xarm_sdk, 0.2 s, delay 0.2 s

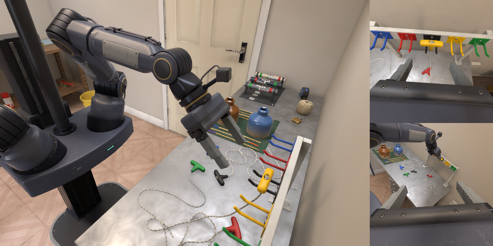R 245 -246 474, 74 56 -38, 68 -63 38, 110. L 676 42 300, 72 0 -70, -1 -100 -1, 83. Base. Camera 777 -297 601, -46 69 -56, 83 56 2
right.set_servo_cartesian([244.9, -245.7, 473.7, 135.4, -57.7, 86.7])
right.set_gripper_position(850)
left.set_servo_cartesian([675.5, 42.0, 300.3, -179.2, -45.8, -1.1])
left.set_gripper_position(639)
base.move(0.0, 0.0, 0.0)

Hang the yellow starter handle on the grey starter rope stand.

right.set_servo_cartesian([244.5, -245.7, 473.8, 135.3, -57.6, 86.7])
left.set_servo_cartesian([644.0, 41.6, 308.9, -179.0, -45.7, -1.0])
base.move(0.1, 0.0, 0.0)
